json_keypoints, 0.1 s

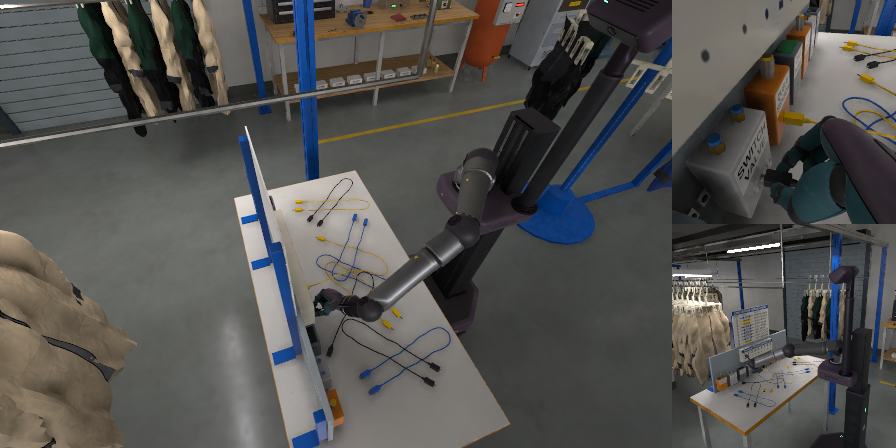R 750 202 56, 60 -2 -80, -3 -100 0, 0, tips 13 37 123, 15 61 125, 6 45 63, -11 43 56, -22 42 51. Base. Camera 863 679 1087, -23 -61 -76, -94 34 1
{"arm": {"points": [677.4, 204.1, 152.1, 750.0, 212.4, 56.4, 749.5, 191.9, 56.4], "thumb": [13.4, 37.3, 122.9], "index": [15.5, 61.0, 125.0], "middle": [6.3, 44.6, 62.6], "ring": [-10.6, 42.6, 56.4], "little": [-22.4, 41.6, 50.8]}, "base": [0.0, 0.0, 0.000]}

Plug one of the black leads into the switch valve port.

{"arm": {"points": [680.3, 204.6, 151.9, 753.2, 213.1, 56.5, 752.7, 192.9, 56.4], "thumb": [22.0, 75.3, 101.2], "index": [24.5, 20.5, 100.4], "middle": [6.3, 44.6, 62.5], "ring": [-10.8, 42.8, 56.4], "little": [-22.0, 41.6, 50.6]}, "base": [0.1, 0.0, 0.000]}
